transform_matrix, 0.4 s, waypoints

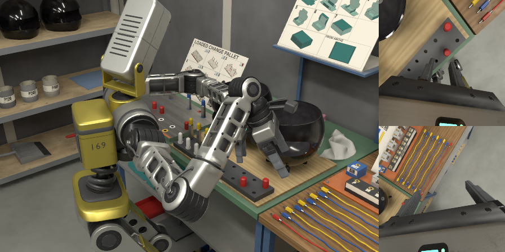R 337 -475 365, 43 -25 -87, -50 -86 0, 110. L 412 -98 139, 10 -7 -99, -66 -75 -1, 35. Base. Camera -184 -1278 954, 29 84 -47, 94 -33 -2
right matrix: 0.749 -0.504 0.430 0.337 -0.437 -0.864 -0.250 -0.475 0.498 0.000 -0.867 0.365; gripper: 0.110
left matrix: 0.748 -0.657 0.096 0.412 -0.653 -0.754 -0.073 -0.098 0.120 -0.008 -0.993 0.139; gripper: 0.035
base: 0.000 0.000 0.000

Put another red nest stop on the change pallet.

right matrix: 0.749 -0.503 0.430 0.338 -0.437 -0.864 -0.250 -0.475 0.498 -0.001 -0.867 0.365
left matrix: 0.732 -0.676 0.082 0.413 -0.672 -0.737 -0.073 -0.119 0.110 -0.002 -0.994 0.091
